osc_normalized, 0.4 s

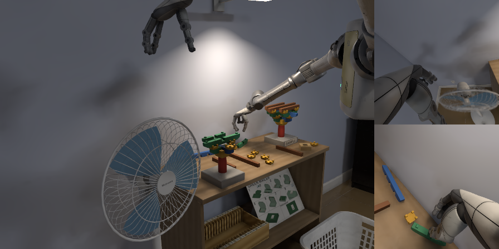R 590 -712 120, 0 2 -100, 95 -30 0, 29, tips 15 28 134, 25 73 135, 7 73 135, -11 43 72. L 600 269 629, 0 0 -100, -100 0 0, 104, tips 9 10 133, 25 -112 135, 6 -113 135, -11 -113 131. Base. Camera 272 1029 629, 35 -90 -26, -94 -35 -5

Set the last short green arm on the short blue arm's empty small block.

[0.018, -0.001, -0.331, -0.017, -0.001, 0.075, 0.45, 0.000, 0.000, 0.000, 0.000, 0.000, 0.000, 0.000, 0.000, 0.000, 0.000, 0.000, 0.000, 0.000, 0.000, 0.000, 0.000, 0.000, 0.000, -1.00, 0.000, 0.000, 0.000, 0.000, 0.000, 0.000, 0.000, 0.000, 0.000, 0.000, 0.000, 0.000, 0.000, 0.000, 0.000]
